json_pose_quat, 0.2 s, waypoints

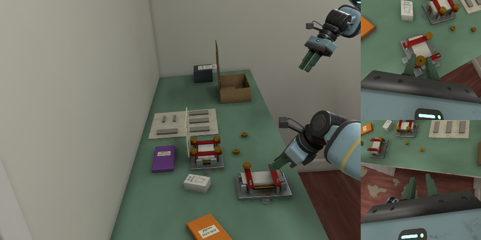R 444 -250 1068, 54 37 -76, 57 -82 0, 26. L 526 237 933, 61 -26 -75, -35 -94 4, 26. Base. Camera 490 1109 1506, 31 -85 -43, -95 -29 -11
{"right": {"position": [0.444, -0.250, 1.068], "rotation": [0.101, -0.896, -0.279, -0.330], "gripper": 0.026}, "left": {"position": [0.526, 0.237, 0.933], "rotation": [0.080, 0.921, -0.161, 0.347], "gripper": 0.026}, "base": [0.000, 0.000, 0.000]}

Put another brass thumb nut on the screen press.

{"right": {"rotation": [0.100, -0.896, -0.279, -0.331]}, "left": {"position": [0.498, 0.252, 0.921], "rotation": [0.072, 0.914, -0.187, 0.352], "gripper": 0.020}}
